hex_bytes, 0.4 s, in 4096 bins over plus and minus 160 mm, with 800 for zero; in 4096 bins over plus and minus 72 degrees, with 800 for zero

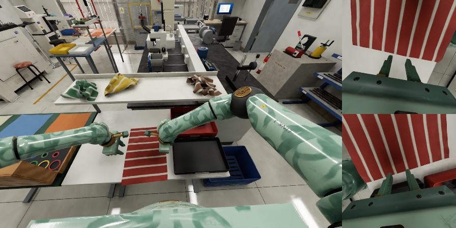R -48 599 287, -17 98 10, -3 -11 99, 36. L -273 602 280, 14 98 12, 5 11 -99, 36. Base. Head -3 48. Camera 688, 0 74 67, 100 0 0

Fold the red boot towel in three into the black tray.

80C63C8468AB7BB7FEAC680E9C784E76B7C17EDAD4800800800800800
